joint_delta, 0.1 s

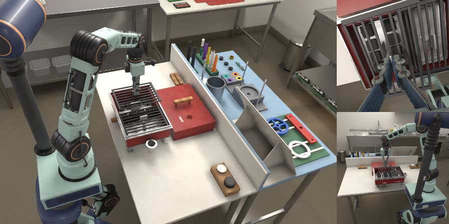R joints -25 18 21 102 -7 61 49, 368 307 1026, 0 -1 -100, 0 -100 1, 5. Torso joints 338. Base. Camera 68 -723 1940, 30 65 -70, 93 -37 6

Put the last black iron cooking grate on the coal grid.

R464549502467482483542495 B500500500
